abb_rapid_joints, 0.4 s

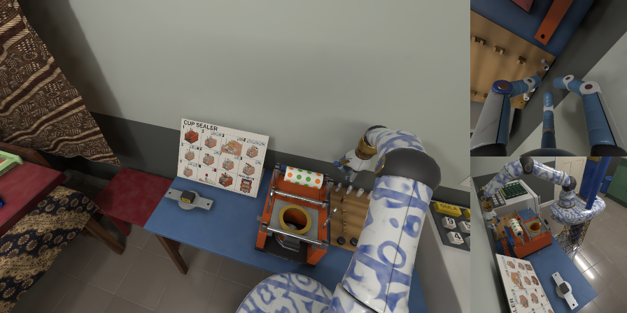R joints 11 56 2 65 1 48 -12, 697 -107 918, 20 0 -98, 98 2 20, 22, tips 0 -22 145, 15 9 144, -16 9 144. Torso joints 580. Base. Camera 17 176 1605, 66 21 -72, 31 -95 0
MoveAbsJ [11.2,56.1,1.6,64.5,1.1,48.2,-12.2], vmax, fine, tool0;
g_MoveTo 22.5;
Set_thumb [0.0,-22.0,144.9];
Set_index [14.9,8.6,143.8];
Set_middle [-16.1,9.0,144.0];
Set_torso [579.7];
Set_base [0.0,0.0,0.0];

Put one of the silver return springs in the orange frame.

MoveAbsJ [12.0,64.0,1.7,60.6,1.1,43.7,-13.2], vmax, fine, tool0;
g_MoveTo 35.4;
Set_thumb [0.0,-25.6,146.8];
Set_index [22.4,13.0,146.8];
Set_middle [-22.4,12.6,146.7];
Set_base [0.2,0.0,0.0];
